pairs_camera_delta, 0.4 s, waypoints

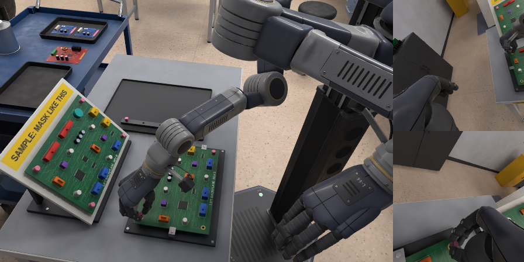R -144 210 772, -4 71 71, -85 35 -40, 5, tips 15 35 124, 24 54 126, 6 55 125, -10 41 60, -22 40 55. L 184 154 485, -4 71 70, 94 -21 26, 96, tips 15 12 123, 21 -106 124, 4 -106 125, -13 -107 122, -28 -104 102. Base. Camera 751, 4 -71 -70

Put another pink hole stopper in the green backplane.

R: position x=-1 y=-2 z=+1 grip=-5 thumb thumb_x=+1 thumb_y=+4 thumb_z=-1 index index_x=+0 index_y=-2 index_z=-1 middle middle_x=+0 middle_y=-2 middle_z=-1 ring ring_x=+0 ring_y=+0 ring_z=+0 little little_x=+0 little_y=+0 little_z=+0 | L: position x=+0 y=+0 z=+0 rotation rx=-0.1 ry=+0.0 rz=+0.0
